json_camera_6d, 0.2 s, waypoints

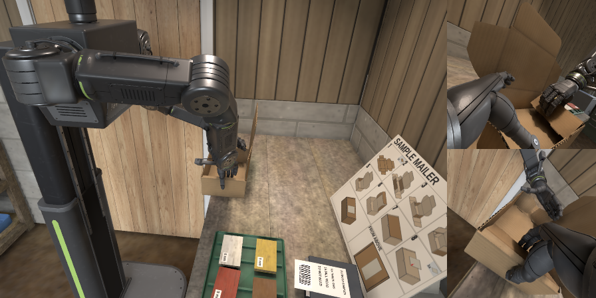R 2 111 975, 1 86 50, 15 -50 85, 48, tips 13 9 105, 18 69 105, 3 69 106, -11 70 102, -23 72 92. L 8 1 1100, -18 72 -67, -95 6 32, 81, tips 13 31 89, 18 -110 90, 4 -111 91, -10 -111 88, -26 -107 68. Base. Camera 1440, 2 -88 -48
{"right": {"position": [0.002, 0.111, 0.975], "rotation": [-0.988, -0.069, 0.136, 0.152, -0.497, 0.854], "gripper": 0.048, "thumb": [0.013, 0.009, 0.105], "index": [0.018, 0.069, 0.105], "middle": [0.003, 0.069, 0.106], "ring": [-0.011, 0.070, 0.102], "little": [-0.023, 0.072, 0.092]}, "left": {"position": [0.008, 0.001, 1.100], "rotation": [-0.265, -0.688, -0.675, -0.947, 0.055, 0.315], "gripper": 0.081, "thumb": [0.013, 0.031, 0.089], "index": [0.018, -0.110, 0.090], "middle": [0.004, -0.111, 0.091], "ring": [-0.010, -0.111, 0.088], "little": [-0.026, -0.107, 0.068]}, "base": [0.000, 0.000, 0.000]}

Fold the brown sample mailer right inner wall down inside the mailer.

{"right": {"position": [0.004, 0.112, 0.976], "rotation": [-0.988, -0.070, 0.138, 0.154, -0.496, 0.855], "gripper": 0.046, "thumb": [0.013, 0.011, 0.105], "index": [0.017, 0.069, 0.105], "middle": [0.003, 0.069, 0.106], "ring": [-0.011, 0.069, 0.102], "little": [-0.023, 0.072, 0.092]}, "left": {"position": [0.008, 0.005, 1.101], "rotation": [-0.274, -0.694, -0.666, -0.945, 0.065, 0.321], "gripper": 0.081, "thumb": [-0.001, 0.029, 0.088], "index": [0.018, -0.110, 0.090], "middle": [0.004, -0.111, 0.090], "ring": [-0.010, -0.111, 0.088], "little": [-0.028, -0.107, 0.065]}, "base": [0.000, 0.000, 0.000]}
